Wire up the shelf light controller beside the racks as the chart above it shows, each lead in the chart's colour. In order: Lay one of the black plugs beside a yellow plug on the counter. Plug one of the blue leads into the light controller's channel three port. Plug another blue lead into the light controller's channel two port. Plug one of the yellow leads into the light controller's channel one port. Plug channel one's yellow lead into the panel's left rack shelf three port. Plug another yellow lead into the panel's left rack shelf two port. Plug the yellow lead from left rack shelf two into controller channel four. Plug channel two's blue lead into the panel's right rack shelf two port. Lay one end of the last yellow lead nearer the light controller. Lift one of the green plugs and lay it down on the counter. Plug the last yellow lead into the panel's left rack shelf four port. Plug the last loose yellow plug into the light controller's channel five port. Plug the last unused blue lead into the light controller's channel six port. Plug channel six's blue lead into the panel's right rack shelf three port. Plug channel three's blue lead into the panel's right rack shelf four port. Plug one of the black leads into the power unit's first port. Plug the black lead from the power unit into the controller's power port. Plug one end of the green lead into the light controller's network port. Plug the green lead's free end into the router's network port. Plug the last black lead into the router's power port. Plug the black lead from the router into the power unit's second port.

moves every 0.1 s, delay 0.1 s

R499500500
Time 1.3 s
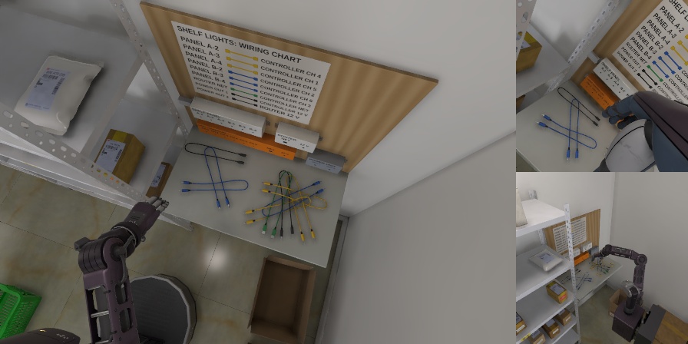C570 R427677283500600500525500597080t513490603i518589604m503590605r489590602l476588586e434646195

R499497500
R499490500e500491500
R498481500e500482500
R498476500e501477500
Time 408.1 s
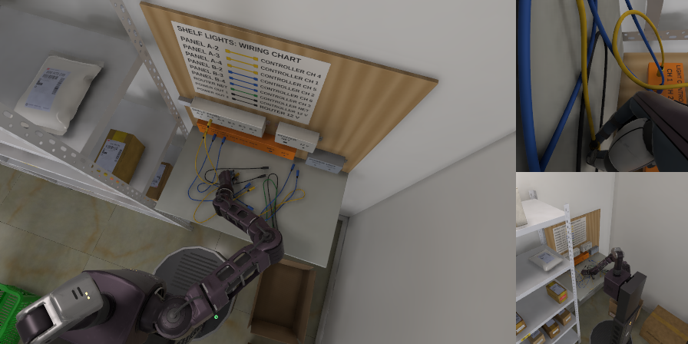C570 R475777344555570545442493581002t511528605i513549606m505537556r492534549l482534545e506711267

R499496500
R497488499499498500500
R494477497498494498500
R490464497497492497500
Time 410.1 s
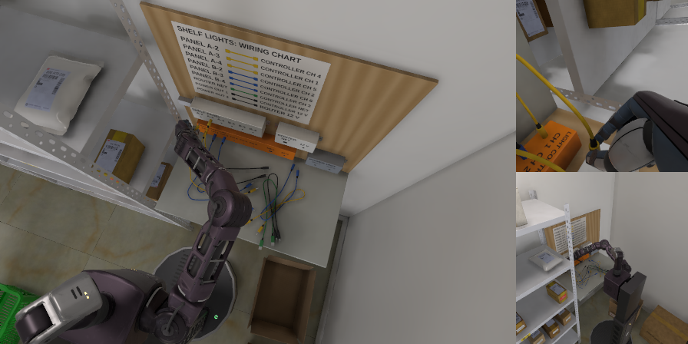C570 R442723373540571558410519539002t511528605i513548606m506537557r492535550l482534546e480666287

R502505507m500500498
R500501501i501490497r499500499l500501499
Rt501508498i501493498
Rt501506498i501494498m500500501r500500501l500500501
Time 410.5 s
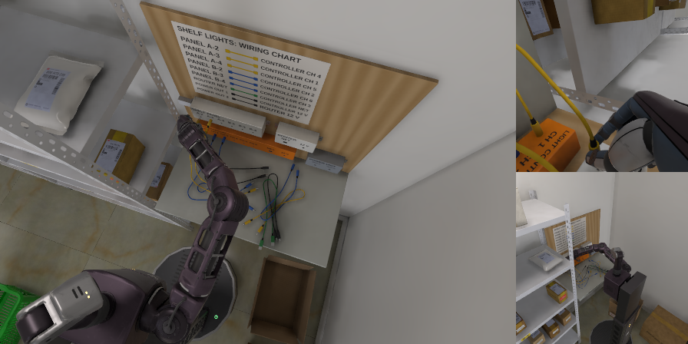C570 R442725378537572559408521533001t512528605i513548606m506537554r492536548l482534544e478672290

Rm500500502
Rt501507498r500499502l500499502
Rm500500502
R499499499500501499500t501508498i501493498
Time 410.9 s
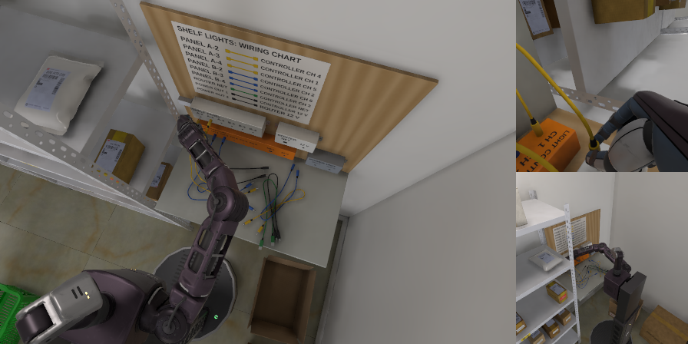C570 R442726379537572559408521533002t512528605i513548606m506537556r492535549l482534545e478673290

R500499500500502499500i501492497
R500499501t501508498m500500499
R500499502501501500500
Rr500501499l501500499
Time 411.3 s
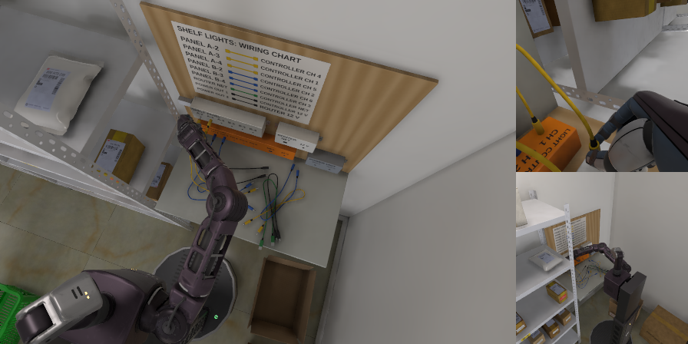C570 R443725379539571558409522534002t512528605i513548606m506537557r491535550l482534546e478672290

R500500501500500500500
R500499501
R500499502500499500500
R500499502500498500500
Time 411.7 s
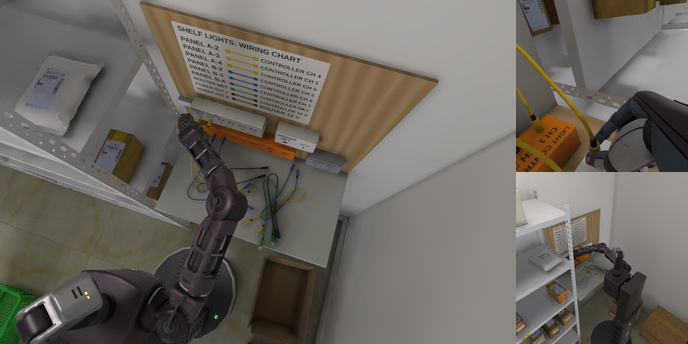C570 R443725380539571558409521535002t512528605i513548606m506537556r492535549l482534545e478673290

R500500502499497500500
R501499503499497500500
R501500503499497500500t501509498
R501500503500497500500t500511497i501490497m500500499
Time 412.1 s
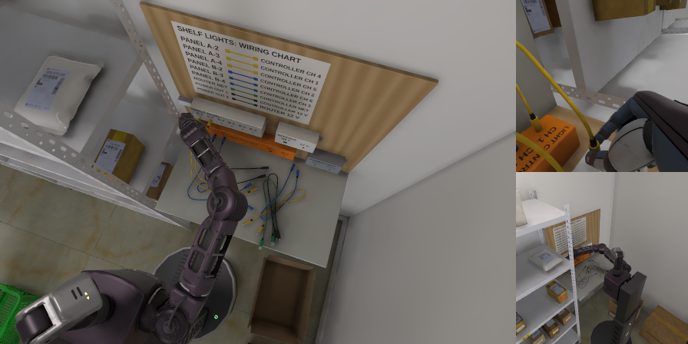C570 R444725380537572559407521531002t512528605i513548606m506537556r492535549l482534545e478675291

Rt500512496i502489496m500500498r500500499l500501499
Rt500513496i502487496r500501498
Rt500514495i503486495m500501498
Rt500515495i503485494l500500499
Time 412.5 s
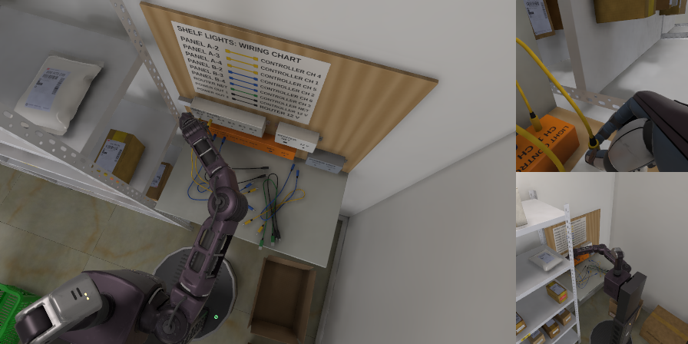C570 R444725381535572560407521529001t513529605i513548606m506537554r492536548l482535544e478676291

Rt500518493i503482492
R499500502t501523491i503477489
R499499503t501523490
R499499504i504477489
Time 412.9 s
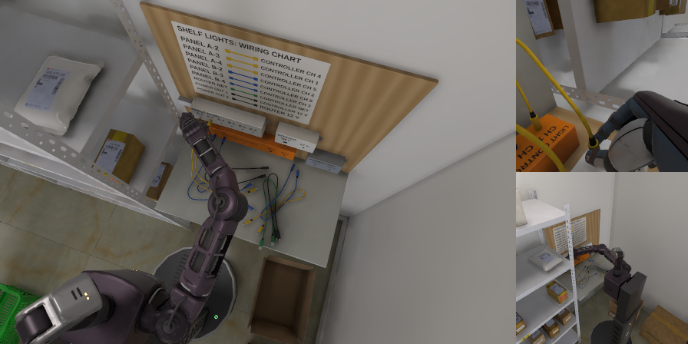C570 R444725381535572560407521529001t512529605i514547606m506538553r492536547l482535543e478676291

R500500505500499500500
R502500506499496500500
R503500507499494500500r500500499
R504500509499492500500
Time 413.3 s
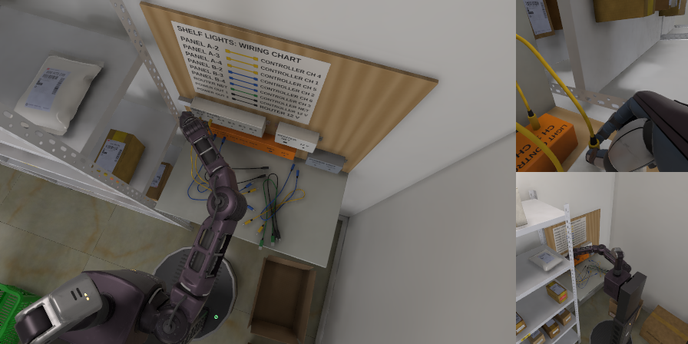C570 R444725382534573560406522527001t513530604i514548606m506538553r492536547l482535543e477678292

R505501510499491501500
R506501511499493501500
R506502512499495500500t497522491i504476488
hold
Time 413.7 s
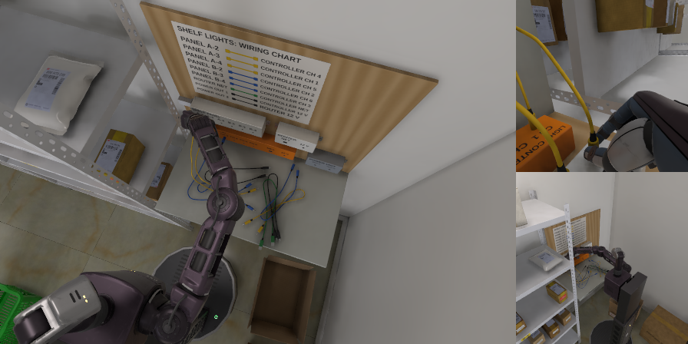C570 R445725383526574562403521516000t516530604i514548606m506538553r492536547l482535543e476683293

R503501507501501500500t499521491
R501502505502507499500
R498502502503513499500
R496502500504516499500e501477496
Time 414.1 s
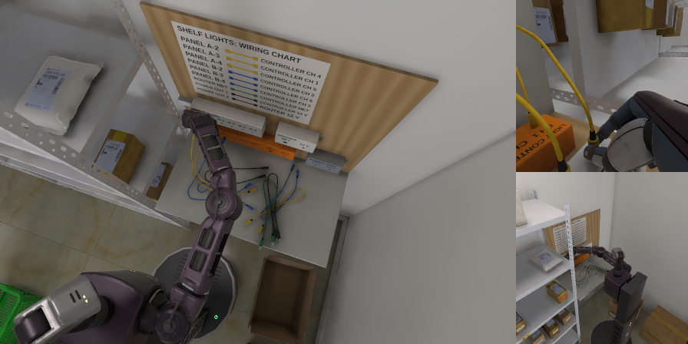C570 R445725384527574561404521516000t517531604i514549606m506538553r492536547l482535543e475683293

R496501498504514499500
R497501498502509499500
hold
R498500499t503517494i503483493m500500499l500501500
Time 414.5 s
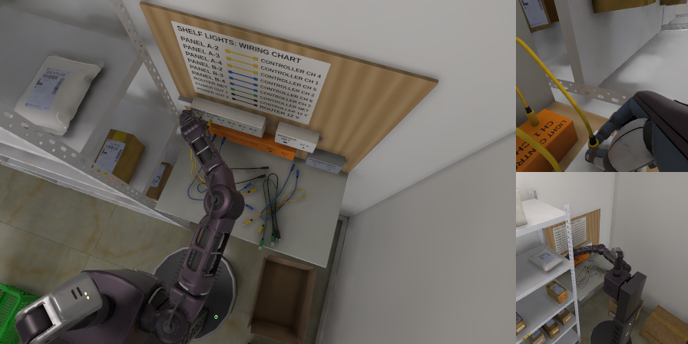C570 R444725383539571559408521534001t513530604i514548606m506538553r492536547l482535543e475675292

Rt503515495i502485494
Rt503512496i501489496
Rt501507498i501494498
Rt500501500i501500500m500500501l500499500
Rt499499500i500502500
Rt500497500i500504500
Rt500493499i499509499m500500502r500500501l500500501
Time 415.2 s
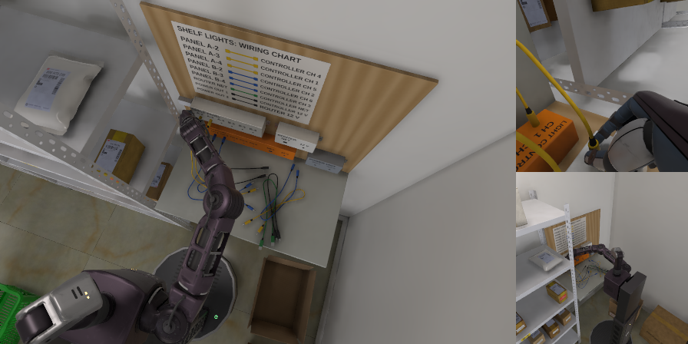C570 R444725383539571558409521535004t513527605i514549606m506538553r492536547l481535543e475675292

Rt500492499i499508499m500497504r500497503l501498502
Rt500496500i499505500m500499503r500498505l501499504
R499499499t500499500i500501500m500499506r500499503
R498496498t500502500m499500505r500500502l500500502
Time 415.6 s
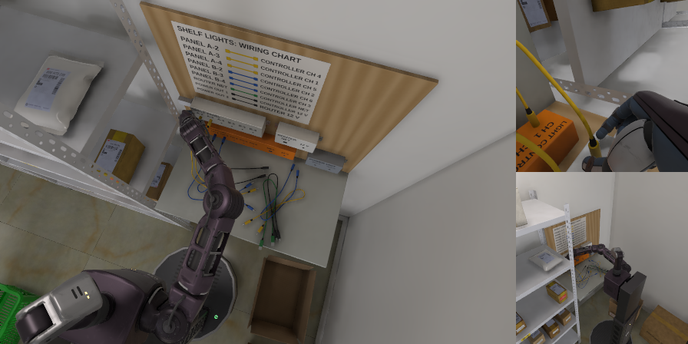C570 R444725383539571558409521535014t513520604i513557605m506536556r492534550l482533545e475675292

R496491495i500499500m500500502r500501503l500500501
R494487489501502500500t500501500m500500502l500500501
R492485481501505501500l500500501
R494484467502509501500r500500502l500500501e513470484
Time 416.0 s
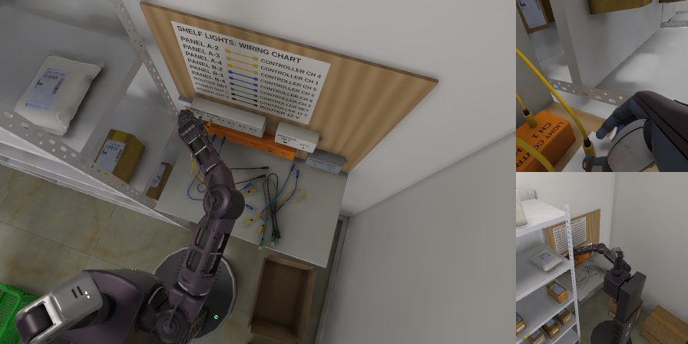C570 R443723381539571558409521536012t513522604i513557605m506536560r492535553l482533547e476672291

R497483451502512502500m500501501l500500501e521467476
R502486438503513502500l500500501
R507492434503513502500r500499501l501499502
R514499433502513502500
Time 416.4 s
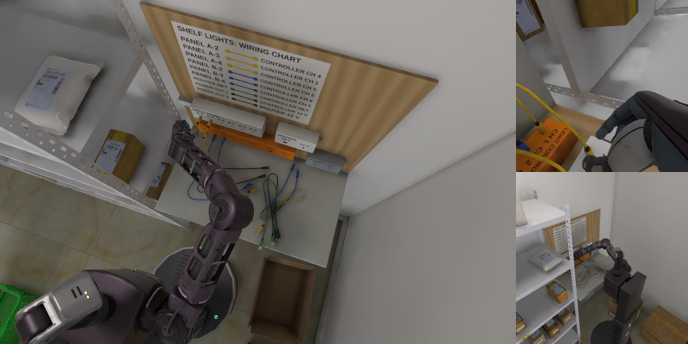C570 R442717364546570555415518549012t513522604i513557605m506537562r492535555l482533548e483659282

R520507437502513502500
R527515441502513502500
R533524447502513502500e534515474
R538532456501513502500
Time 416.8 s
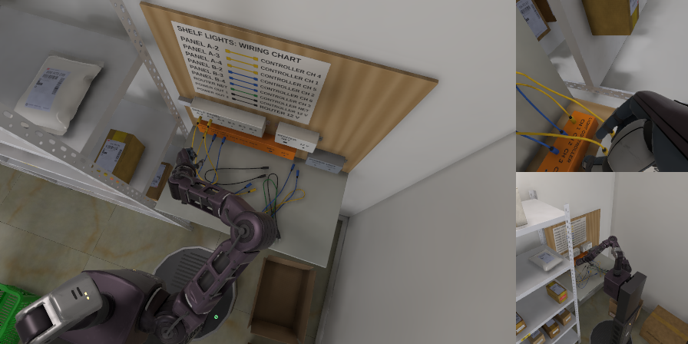C570 R449718339553569549424513563012t513522604i513557605m506537562r492534556l482532550e497658270

R541539466501513502500
R543545476502513501500
R544549486502513501500
R544551495502513501500e521551481
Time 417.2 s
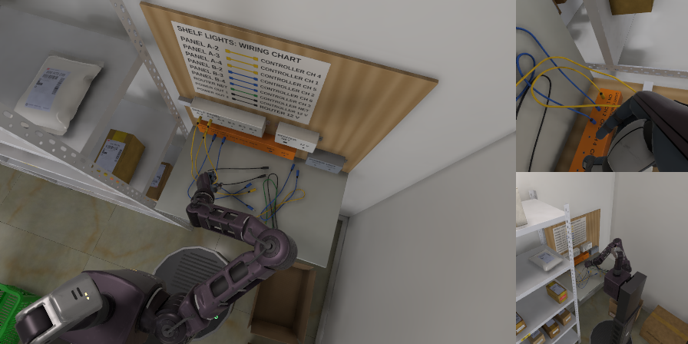C570 R465733324558570542435508576012t513522604i513557605m506537562r492534556l482532550e509671261

R542552502502512501500e515548484
R540553508502512501500
R538553513503513502500
R530548514503513502500e498539501
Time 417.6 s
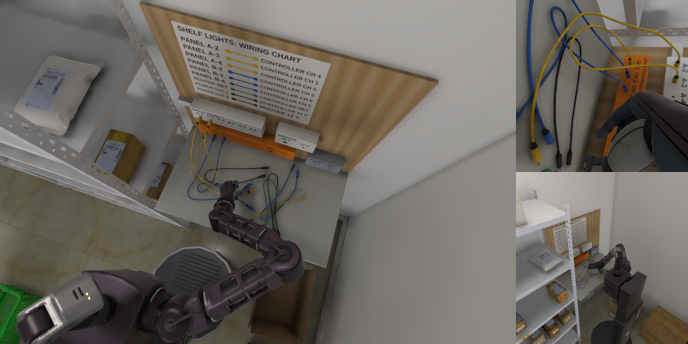C570 R483754323563570533449505586012t513522604i513557605m506537562r492534556l482532550e516689255

R519536511503512502500e495531505
R509521507502508501500e495518506
R502508503502504500500
hold
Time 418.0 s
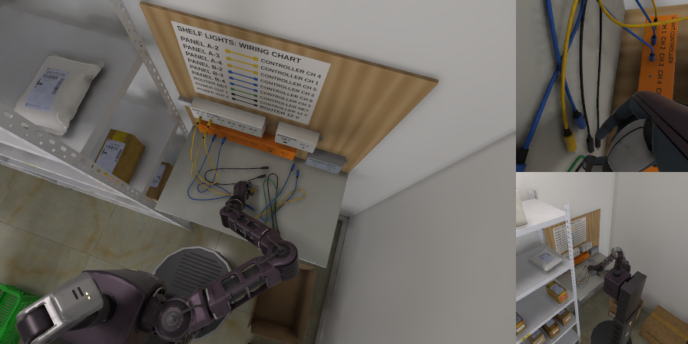C570 R493769327566570525464501593012t513522604i513557605m506537562r492534556l482532550e514701256

hold
hold
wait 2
R499499501
hold
